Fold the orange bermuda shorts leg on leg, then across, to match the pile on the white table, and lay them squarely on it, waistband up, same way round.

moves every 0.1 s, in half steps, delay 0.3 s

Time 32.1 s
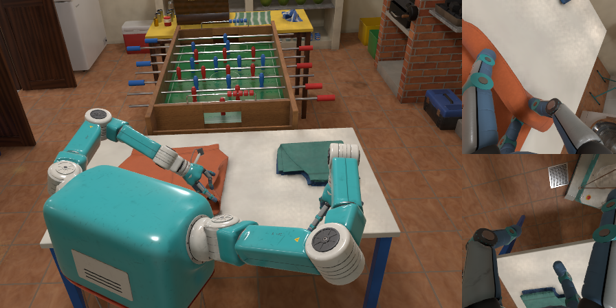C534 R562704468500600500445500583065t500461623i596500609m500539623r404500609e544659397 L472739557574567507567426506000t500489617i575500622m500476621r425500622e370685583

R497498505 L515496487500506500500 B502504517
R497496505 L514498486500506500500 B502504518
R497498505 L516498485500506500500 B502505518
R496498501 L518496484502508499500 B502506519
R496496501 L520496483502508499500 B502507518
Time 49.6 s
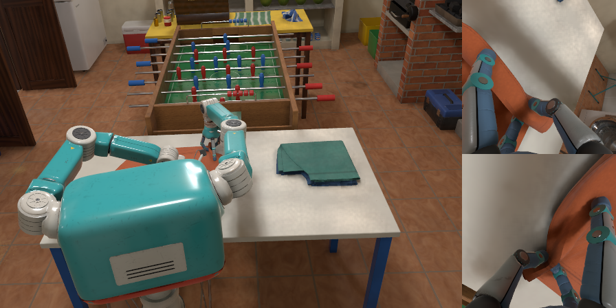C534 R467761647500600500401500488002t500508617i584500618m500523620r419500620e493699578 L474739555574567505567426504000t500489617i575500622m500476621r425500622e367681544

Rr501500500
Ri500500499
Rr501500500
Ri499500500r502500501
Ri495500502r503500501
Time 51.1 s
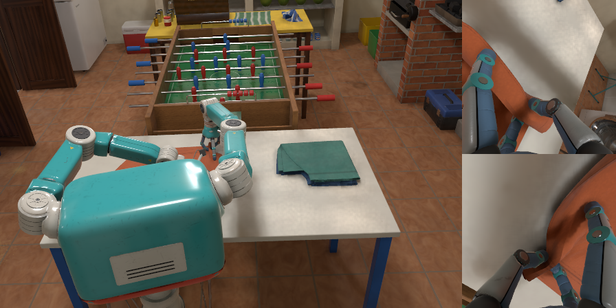C534 R467760647500600500401500488002t500508617i577500621m500523620r425500622e492699578 L473739555574567505567426505000t500489617i575500622m500476621r425500622e367681544

R490470492502500500500 L472482496500500504500
R486468492504500502500e494482504 L468482496500500504500
R484468492 L466482496500500504500
R484468494504502500500 L466480498500500504500
R482472492504502500500 L464480498500502504500
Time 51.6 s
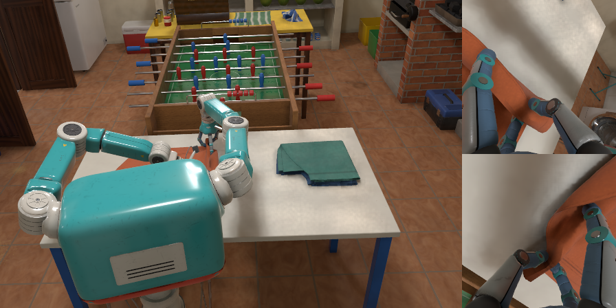C534 R464754646500600502401500488002t500508617i576500622m500523620r425500622e494696578 L466735555572569505569428505000t500489617i575500622m500476621r425500622e360677544

R480472492506502500500 L464480498500502504500
R480472492506502502500 L468480496500500504500
R478474494504502502500 L470480496500500504500
R478476494504502500500 L470482496
R480480494504502500500 L472484496500500504500
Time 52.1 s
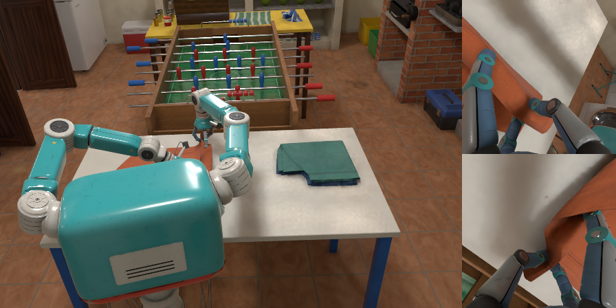C534 R459747646500600506401501490002t500508617i575500622m500523620r425500622e496692578 L456731555569572504572430504000t500489617i575500622m500476621r425500622e352673543

R482482492 L476486496
R484484494502502500500 L480486498500500502500
R484488494502502500500 L482488498
R492492494 L490492498500500502500
hold
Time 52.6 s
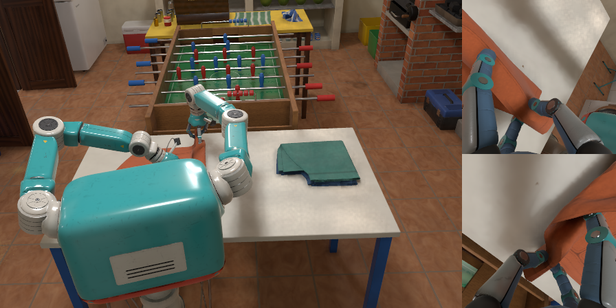C534 R454742645499600509400500491002t500508617i575500622m500523620r425500622e494689579 L449727554567574504574432504000t500489617i575500622m500476621r425500622e345670542

hold
hold
hold
L500498496
hold
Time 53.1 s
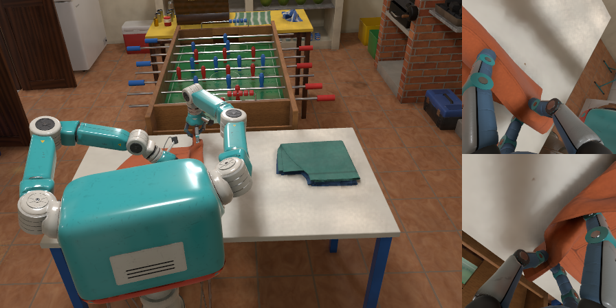C534 R452741645499599510400500492002t500508617i575500622m500523620r425500622e493689579 L447726554567574504574433504000t500489617i575500622m500476621r425500622e343669541

R504496494
hold
hold
hold
hold
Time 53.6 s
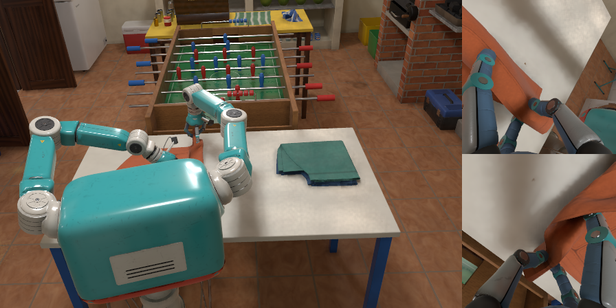C534 R452741645499599510400500492002t500508617i575500622m500523620r425500622e493689579 L447726554567574504574433504000t500489617i575500622m500476621r425500622e342669541

hold
hold
hold
hold
hold
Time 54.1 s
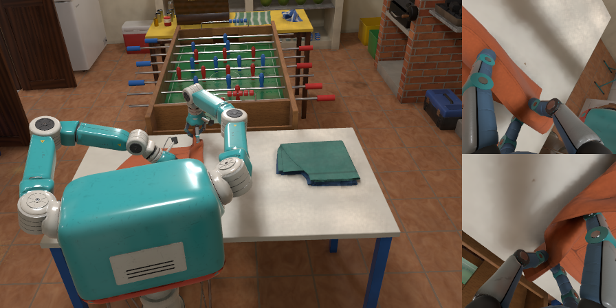C534 R452741645499599510400500492002t500508617i575500622m500523620r425500622e494689579 L447726554567574504574433504000t500489617i575500622m500476621r425500622e342669541

hold
hold
R504498496 L502498498
R506498496 L504498498 B500500502
R508496496500502500500 L504498496500502500500 B500500505
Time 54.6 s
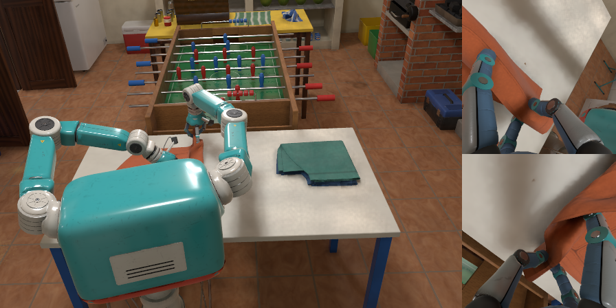C534 R452741645499599510400500492002t500508617i575500622m500523620r425500622e494689579 L447726554567574504574433504000t500489617i575500622m500476621r425500622e342669541

R510496496 L504496496 B499500509
R510496494 L504498498 B499500513
R512496492502502500500 L506496496500502500500 B499500515
R518496494502504500500 L510498496500504500500 B499501517
R528498495500506500500 L512498496500504500500 B499502518
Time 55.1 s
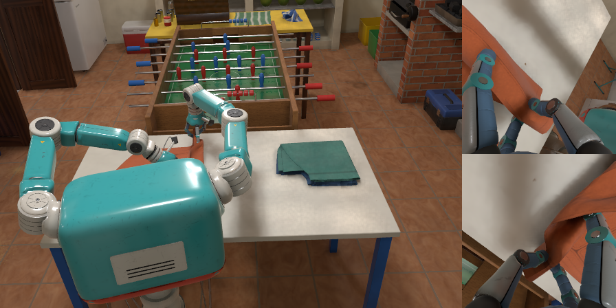C534 R452741645500600510400500492002t500508617i575500622m500523620r425500622e494689579 L447726555567574504574433505000t500489617i575500622m500476621r425500622e342670541

R534496493500506500500 L516498495500506500500 B499502519
R540496494500506500500 L518498495500506500500 B498503520
R543496493500508502500 L518498495500506500500 B498504522
R543496491500508502500 L519496493502508500500 B499505524
R543498492500508500500e530496497 L519498494500508500500 B499506525
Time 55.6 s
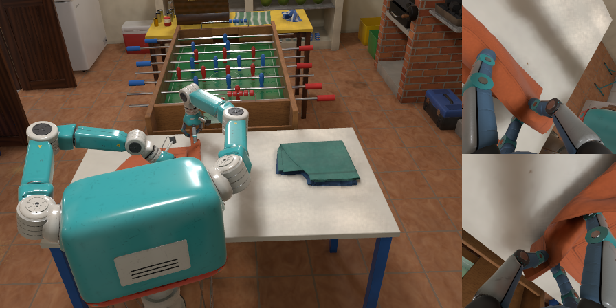C534 R449741646500599511401501490002t500508617i575500622m500523620r425500622e495689583 L445726555567574505574433506000t500489617i575500622m500476621r425500622e342671536

R547498491500508500500 L521498494500508498500 B498507525
R554494491500510500500 L523496493500510500500 B499508526
R552496491500508500500 L523496493500510500500 B500509528
R548500494500508500500 L521498495500508500500 B500510528
R552498491500510500500 L524498492502508500500 B500511527
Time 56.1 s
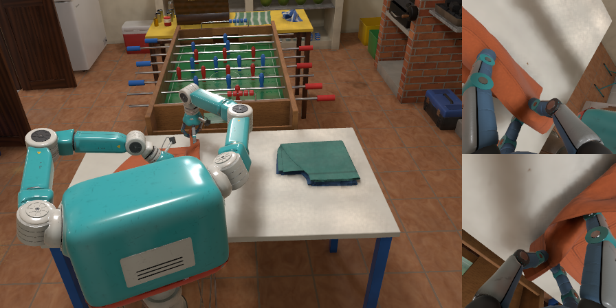C534 R448741645499599511401500490002t500508617i575500622m500523620r425500622e500688586 L445726555567574506574433506000t500489617i575500622m500476621r425500622e342674530

R553494490500510500500 L524496491502510500500 B501512527
R553498491500508500500 L522498495500510500500 B501513526
R551498492500508500500 L522498495500508500500 B501514524
R552496491500510500500 L525498492500508500500 B501515522
R546496492500510500500 L521496491500508500500 B501516519
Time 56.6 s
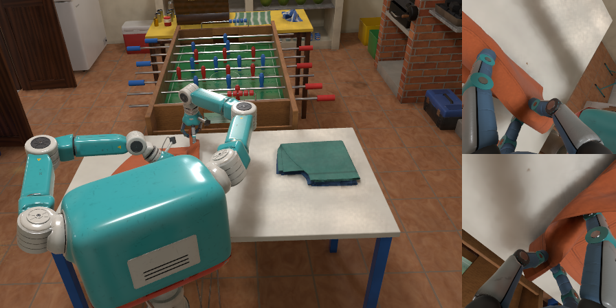C534 R448741645499599511401500489002t500508617i575500622m500523620r425500622e503688590 L445726555567574506574433506000t500489617i575500622m500476621r425500622e344677524

R544498492500508500500 L519498493500508500500 B502517518
R540496491500506500500 L517498492500506500500 B502518517
R533496494500506500500 L514498494500506500500 B501519511
R538498493500506500500 L517496493500506500500 B501519509
R530496493499504502500 L515496494500506500500 B501519511
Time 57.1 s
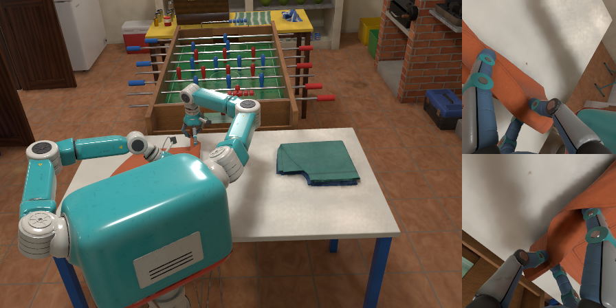C534 R449741645499599511401500490002t500508617i575500622m500523620r425500622e507688593 L446726554567574506574433506000t500489617i575500622m500476621r425500622e347679520

R515498494 L505498497 B501520508
R512498496500502500500 L506498496
R514496496 L508496494502502501500
R511496498500502500500
R508496496500502500500 L503498499
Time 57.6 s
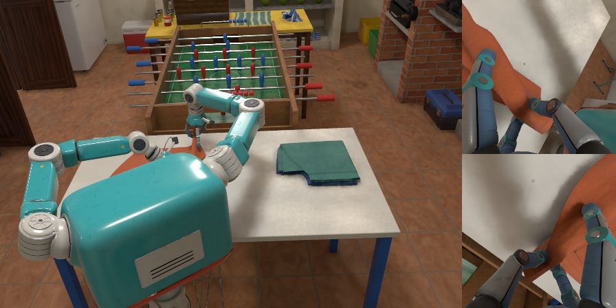C534 R453741644499599510400500492002t500508617i575500622m500523620r425500622e511687593 L447726554567574504574433505000t500489617i575500622m500476621r425500622e348681519

hold
hold
B500500500
hold
hold
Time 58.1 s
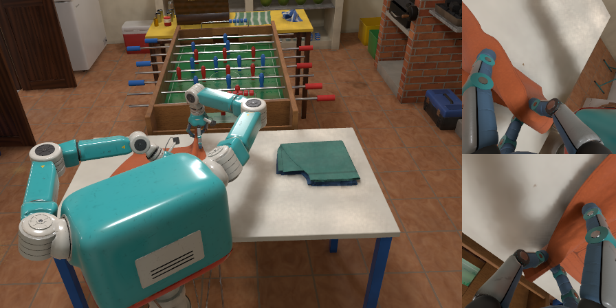C534 R455741644499599511400500493002t500508617i575500622m500523620r425500622e513686593 L448726554567575503574433503000t500489617i575500622m500476621r425500622e349681519

hold
hold
hold
hold
hold
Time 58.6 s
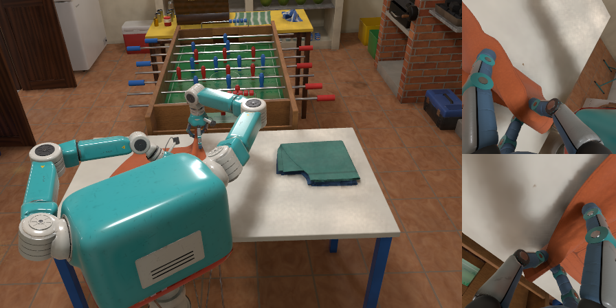C534 R454741644499599510400500493002t500508617i575500622m500523620r425500622e513686593 L448726554567575504574433504000t500489617i575500622m500476621r425500622e349681519

hold
hold
hold
hold
R496492499 L497488497499500502500
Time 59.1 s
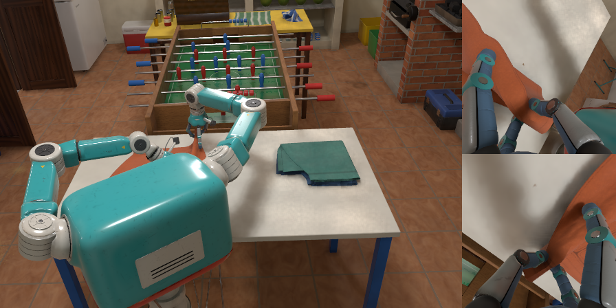C534 R454741644499599511400500493002t500508617i575500622m500523620r425500622e512686593 L448726554567575504574433504000t500489617i575500622m500476621r425500622e349681519

R490488499 L492478497501500504500
R486486497 L490472499500500506500
R486486497 L488470498499500508500
R485486499 L488468498499500508500
R482484498502500501500 L486468497499500508500
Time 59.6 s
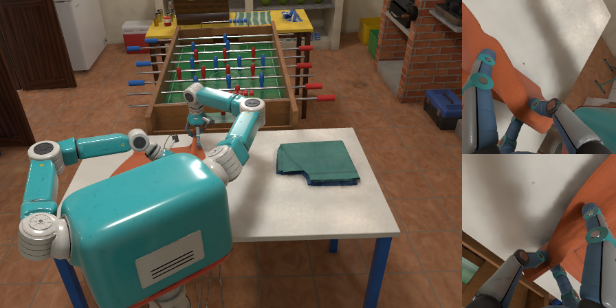C534 R453740644499599510400500493002t500508617i575500622m500523620r425500622e511686593 L447723554565576504576435503000t500489617i575500622m500476621r425500622e349679519

R479484499 L482468498499500508500
R479484499 L478468497501498509500
R477486498 L476470496501498511500
R473486497502502501500 L474472495499500510500
R473486499 L472476497499500510500
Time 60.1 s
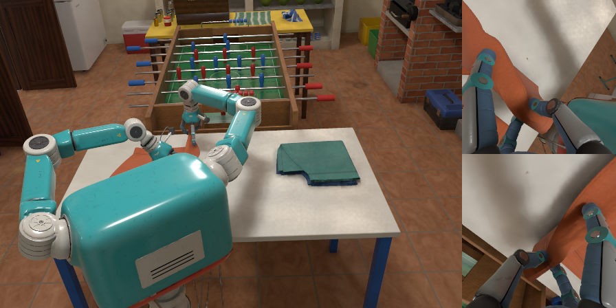C534 R448737644499599511400500493002t500508617i575500622m500523620r425500622e508686594 L442716554559581503580441504000t500489617i575500622m500476621r425500622e348672517

R471486498 L469480498499500510500
R469486498 L465486496499500508500
R467488497 L461490495500500506500
R465490498503502499500 L453492494
R461488497 L449494493500502500500
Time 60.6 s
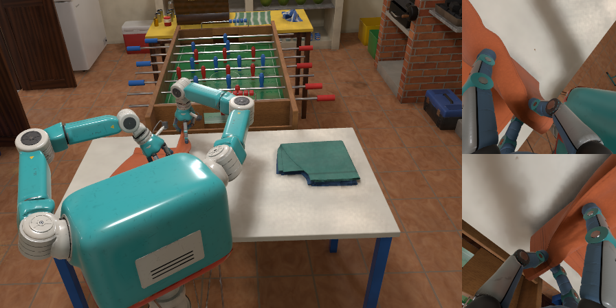C534 R440734645499599512400500494002t500508617i575500622m500523620r425500622e501685596 L434710553551586503586449505000t500489617i575500622m500476621r425500622e346666515

R459488496 L445494494
R459490496 L443494493500502500500
R460492494502502501500 L443494493
R461494495 L443496493
R463496496 L445498494
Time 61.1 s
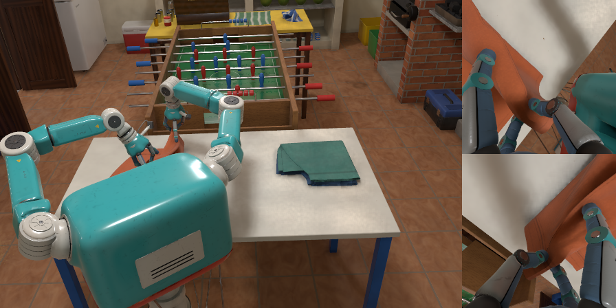C534 R429731645500599513400500495002t500508617i575500622m500523620r425500622e492685597 L420709552550587503586450504000t500489617i575500622m500476621r425500622e336666511

R465500496 L448504492501502496500
R467504497502500501500 L449512493500502494500
R467508497 L449522493500500494500
R470512496 L451530494500500494500
R472516497 L454536493500500494500
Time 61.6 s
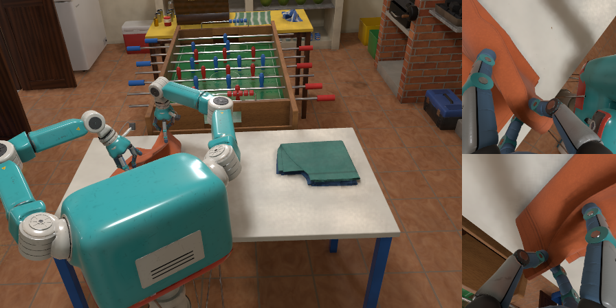C534 R419731644500599513400500496002t500508617i575500622m500523620r425500622e481685597 L405710550552586503586448503000t500489617i575500622m500476621r425500622e324669504

R473518497 L456538493500500494500e466536476
R476518496 L460538494500500494500e472530476
R480516497 L463536496500500494500e474532476
R482516498 L464536494e476538477
R482516496 L466536495499500496500e478540478
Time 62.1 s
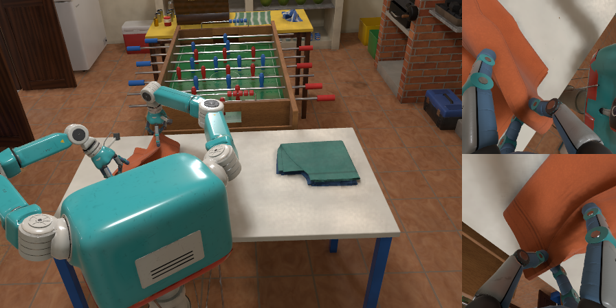C534 R410736644499599514400500496002t500508617i575500622m500523620r425500622e473687597 L392719549557582502582443503000t500489617i575500622m500476621r425500622e313678497

R484514497 L470532496500500494500e482534479
R486516497 L474536495500498494500
R486516497 L476534496502498494500
R489516496 L476534496502500494500
R491514497 L478532497499500496500
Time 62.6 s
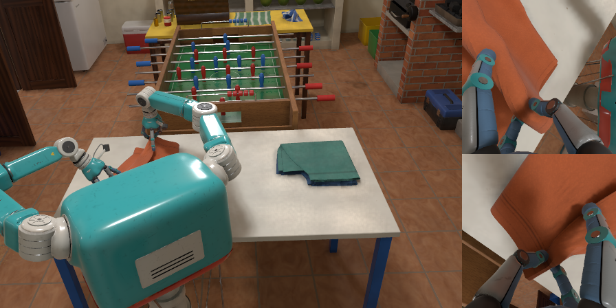C534 R405741644499599514400500496002t500508617i575500622m500523620r425500622e467690595 L383729548561579502579439503000t500489617i575500622m500476621r425500622e307686490

R492512497 L482532496499500496500
R492512497 L485530495501500496500
R493512495 L484526497501500496500
R495508496 L486524497
R499504497 L494514498501500498500
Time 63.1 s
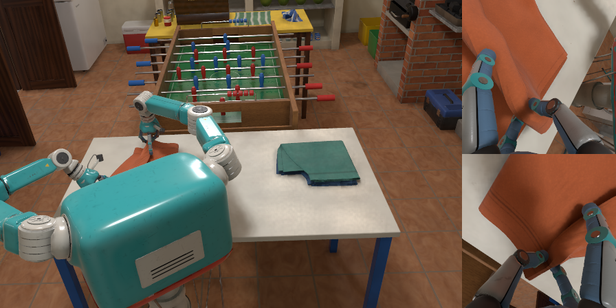C534 R402746644499599514400500496002t500508617i575500622m500523620r425500622e462692594 L377739548565576503576435503000t500489617i575500622m500476621r425500622e304694486

hold
hold
hold
R503496497 L501496496
hold
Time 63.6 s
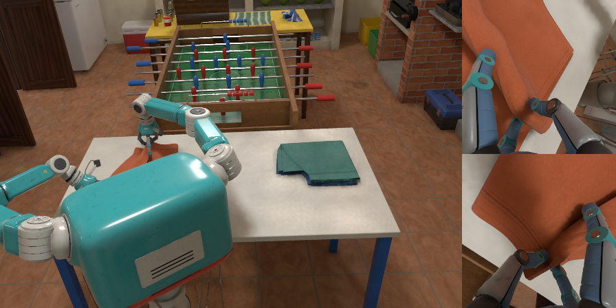C534 R400748644499599514400500496002t500508617i575500622m500523620r425500622e460693593 L375744548567574503574433503000t500489617i575500622m500476621r425500622e303698484

hold
hold
hold
R501498496 L499500497
R497500497 L495504496
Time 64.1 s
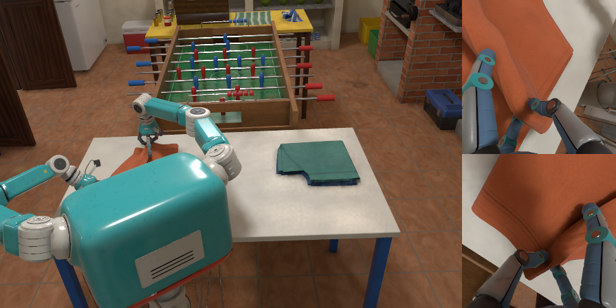C534 R400748644499599514400500496002t500508617i575500622m500523620r425500622e460693593 L375744547567574503574433503000t500489617i575500622m500476621r425500622e303698483

R493504495 L492508497
R491504495 L491510497
R491506497 L489510494
R491506497 L489510494
R491506497 L489512496
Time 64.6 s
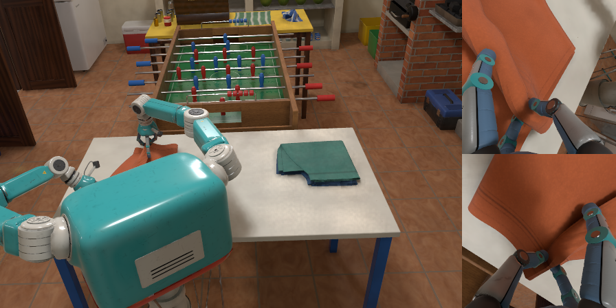C534 R399750643499599514400500496002t500508617i575500622m500523620r425500622e459694593 L373745547567574503574433503000t500489617i575500622m500476621r425500622e302699483

R491506497 L489512496
R491506495 L489510494
R491504495 L489508494
R493502495 L493508495
R498502495 L495506496
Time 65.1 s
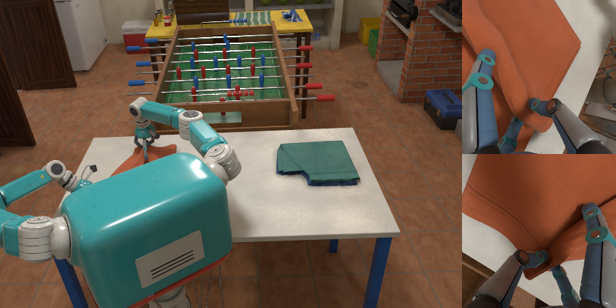C534 R395752643499599514400500496002t500508617i575500622m500523620r425500622e454695591 L370749547567574503574433503000t500489617i575500622m500476621r425500622e302701481

L497502497
R504498495
hold
hold
R503496497
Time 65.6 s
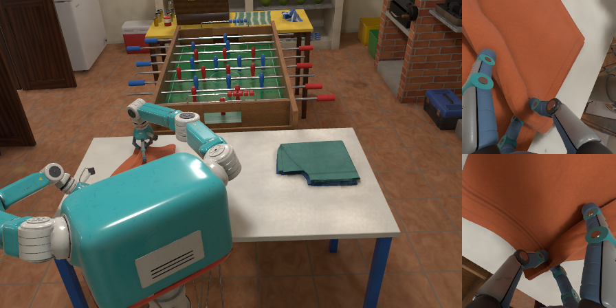C534 R394754643499599514400500496002t500508617i575500622m500523620r425500622e451695589 L368751546567575503574433503000t500489617i575500622m500476621r425500622e301702480

hold
hold
hold
hold
Rt500520479i501500500m500462472r499500500 Lt500481480i501500499m500539472r499500500
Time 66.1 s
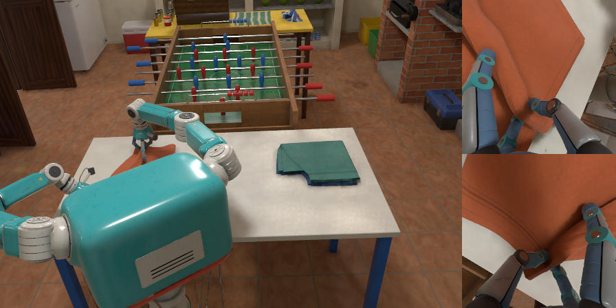C534 R393754643499599514400500496002t500508617i575500622m500523620r425500622e450695589 L368751546567574503574433503000t500489617i575500622m500476621r425500622e301702480

Rt500504493i508500496m500473486r492500496 Lt500498494i508500496m500528486r492500496
Rt500480503i514500492m500494499r488500494 Lt500521504i517500490m500507499r486500492
Rt500467505i519500487m500507503r484500490 Lt500540507m500494502r485500490
Rt500468505i513500490m500512504r487500491 Lt500537505i513500490m500489503r487500491
Rt500477503i508500493 Lt500523502i506500495r491500493
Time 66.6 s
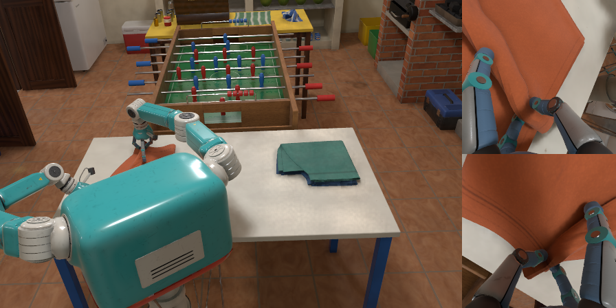C534 R393754643499599514400500496003t500505618i580500620m500520620r420500620e450695589 L368751546567575503574433503000t500493617i580500620m500479621r421500620e301702480

Rt500491501m500505501r495500496 Lt500506500i504500496m500495501
Rt500499500m500501500 Lm500499500
Ri501500500
R502496494r499500499 L501494498t500499500i501500499
L501492498
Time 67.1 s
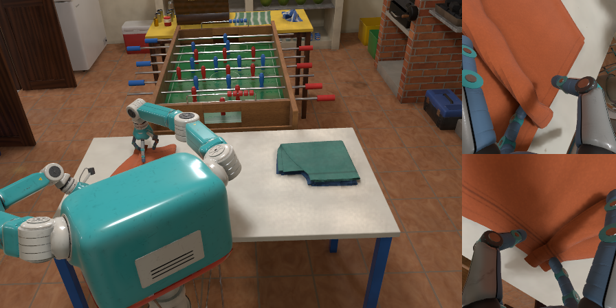C534 R393754643499599514400500496047t500469623i596500609m500530623r405500610e450695589 L368751546567574503574433503047t500531623i595500610m500471623r405500609e301702480

R502496494 L498492499
R502496494r499500499 L498492499
R501494496 L499492497
R499494496 L499492497
R496496494 L496494499
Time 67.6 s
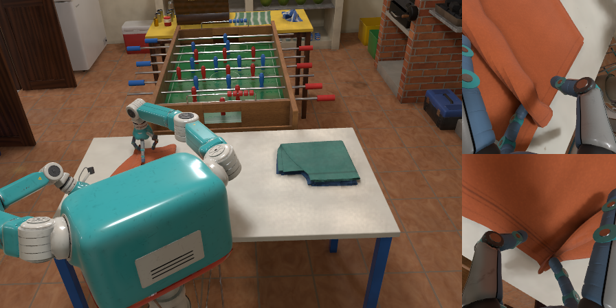C534 R393754643499599514400500496046t500471623i596500608m500530623r405500610e450695589 L367750546567574503574433503045t500529623i596500609m500471623r404500609e301702479

R492496493502500501500 L492496499
R489494494503500503500 L490496499
R490492492505500504500 L488494498
R490490492 L488492498
R492490493504500501500 L486490497
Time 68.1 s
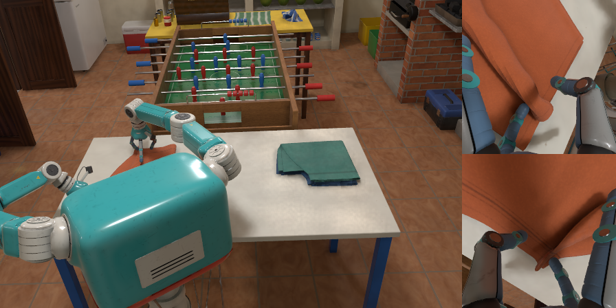C534 R391753643499599515400500496046t500471623i596500609m500530623r405500610e447695587 L366749546567575503574433503045t500529623i596500609m500471623r404500609e301701479

R490486492506500502500 L484488499
R494486494505500504500 L484486499
R496484492505500504500 L485484499
R499482489506500502500 L484482497
R502480488504500501500 L484480497501500504500
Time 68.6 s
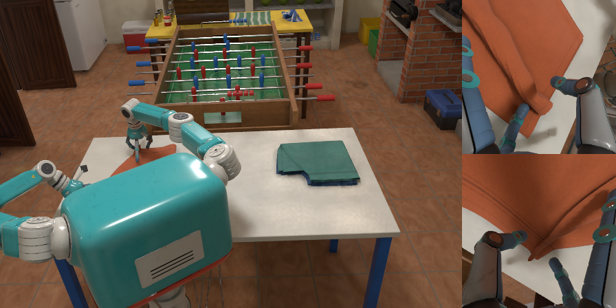C534 R387751643497598519400498496046t500471623i596500609m500530623r405500610e445694586 L362747546567574503574433503045t500529623i596500608m500471623r404500609e300701477

R502474488504500501500 L484476497499500510500
R503466484 L484472497499500515500
R507460481502500501500e514478507 L484466497499500516500
R510456478 L486460497500500517500e502458511
R510452476502500501500 L489458496500500517500
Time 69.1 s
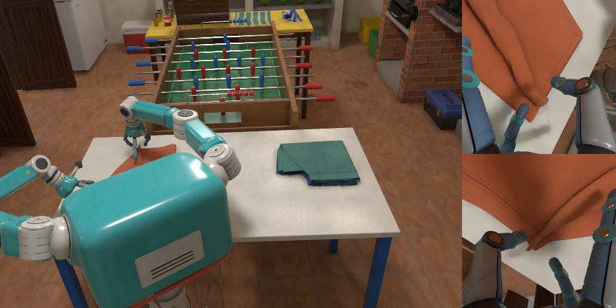C534 R386746641495597523400496495046t500471623i596500609m500530623r405500610e450693589 L357743546563578503578437503045t500529623i596500608m500471623r404500609e299697476

R511450474 L489456496499500516500
R511448474502500501500 L489456494499500515500
R513450475 L491458495500500513500
R512454477 L493462495500500513500
R512460479 L492466497499500510500
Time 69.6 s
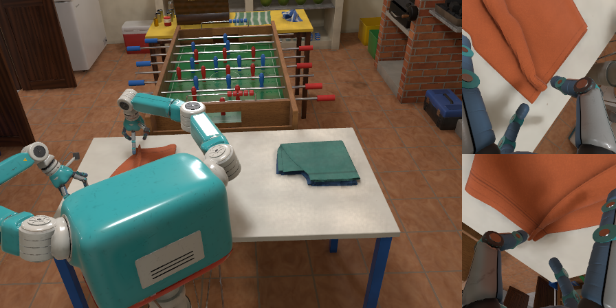C534 R388735636495597524400496495046t500471623i596500609m500530623r405500610e456686592 L353733545550586502586450504045t500529623i596500608m500471623r404500609e298686477

R510468482502500501500 L494472498499502508500
hold
hold
L501498498
hold
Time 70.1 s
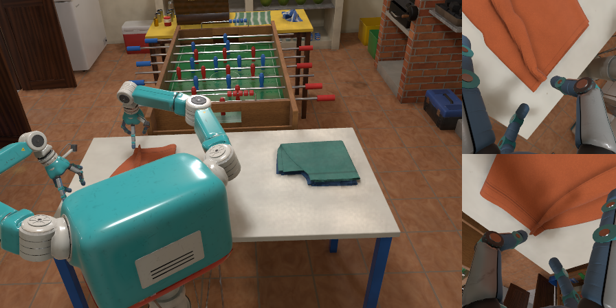C534 R390725631494596526400495495046t500471623i596500609m500530623r405500610e462682594 L350725545542591502591458503045t500529623i596500608m500471623r404500609e299679477

R503496497
hold
L503498497
hold
hold
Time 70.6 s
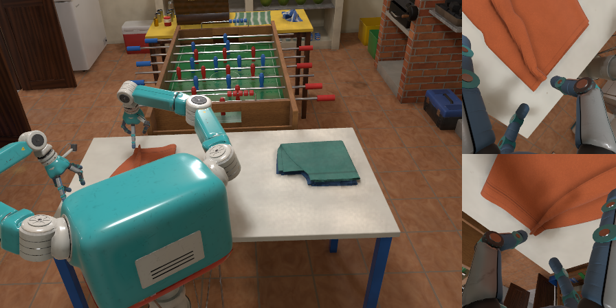C534 R390725631494596526400495495046t500471623i596500609m500530623r405500610e462681594 L350725544542591502591458503045t500529623i596500608m500471623r404500609e299679477

hold
R502498494497504501500t500493500m500507500 L508498501501506503500t500506500m500493500
R503498492497510501500t500485500m500515500 L511498504503512503500t500515500m500485500
R505498491497514501500t500478500m500522500 L514496507503516503500t500522500m500478500
R506498489497516501500t500482500m500519500 L515496505503518503500t500519500m500481500
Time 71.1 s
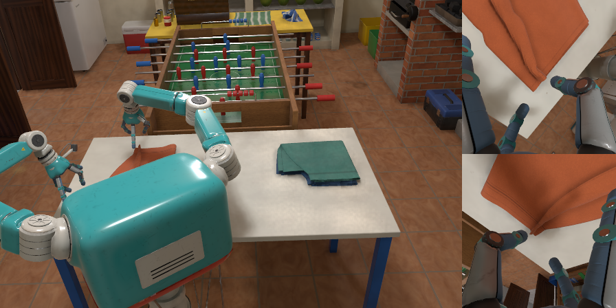C534 R390725631494597525400495496046t500470623i596500609m500530623r405500610e462681594 L350725544542591502591458503046t500530623i596500608m500471623r404500609e299679477

R506498489497518503500 L517498506504520506500
R506498489497520503500 L516500508506522506500
R504500489495520502500 L519500507505524504500
R505500487496520501500 L519500507505524504500
R505502487496522501500 L519502507506526506500
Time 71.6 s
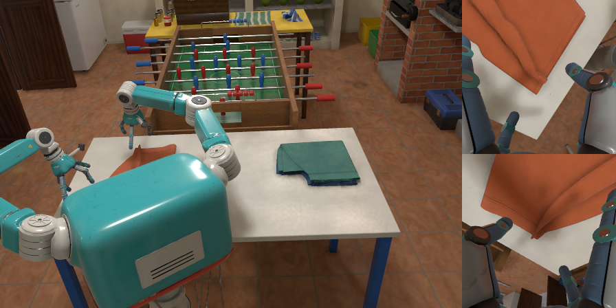C534 R391725629496597523401493510093t500447623i596500609m500553624r405500610e462682594 L354725546538592498591462486093t500554624i596500608m500447623r404500609e302679482

R506502487497524503500 L521502507506528506500
R506502489495526502500e495500496 L520502509506528506500
R506502489495526502500 L520504509508530507500
R505504487495526502500 L521506507508532507500
R505508485495526502500 L521506507506532506500
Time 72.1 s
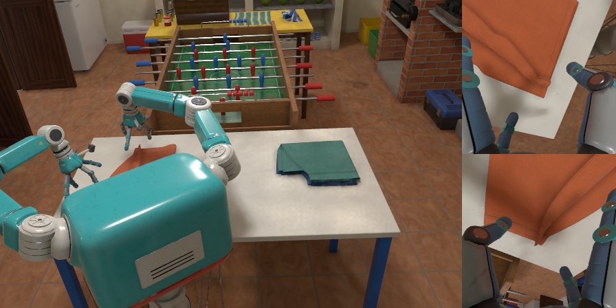C534 R392726626499598520405493531095t500446623i596500609m500554623r405500610e461683594 L359726549533594494587467463095t500554624i596500609m500446623r404500609e306680488

R506508487495528502500 L520506509506532506500
R506508487495528502500 L521508507508532507500
R505508487494530504500 L521510507508534507500e523496525
R505510487494530504500 L521510507507534509500e522498522
R506512487495530502500 L520510509507534509500
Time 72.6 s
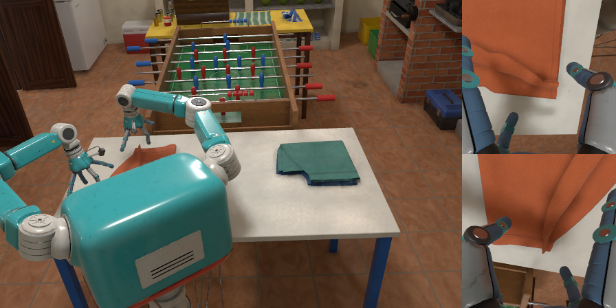C534 R393728623502599515416493554095t500446623i596500609m500554623r405500610e461683594 L363729552525597492573476437095t500554624i596500608m500446623r404500609e311680495

R506514487495530502500 L519514507508534507500
R504510489494530504500 L519512507508536507500
R506514489495530502500 L520514505508536507500
R506514489495530502500 L517514506508534507500
R504514489495530502500 L515514505508534507500
